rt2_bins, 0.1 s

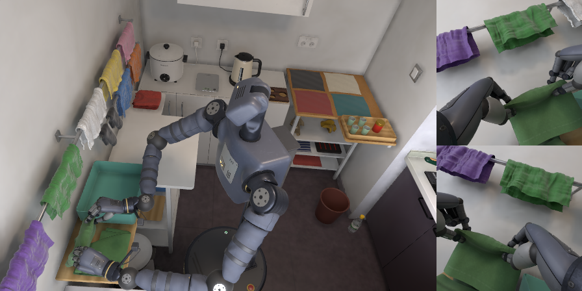R 664 -43 238, 85 8 -52, 53 -23 82, 0, tips 15 36 124, 16 53 126, 6 45 63, -10 43 56, -22 42 51. L 711 65 238, 53 -67 -52, -52 23 -82, 0, tips 14 -34 125, 17 -52 126, 6 -45 63, -10 -43 56, -22 -42 51. Base. Camera 527 678 1370, -32 -61 -73, -92 37 9

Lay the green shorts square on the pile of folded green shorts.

0 122 131 123 128 128 128 255 128 128 128 128 128 128 128 128 128 128 128 128 128 128 128 122 131 123 128 128 128 255 128 128 128 128 128 128 128 128 128 128 128 128 128 128 128 128 128 128
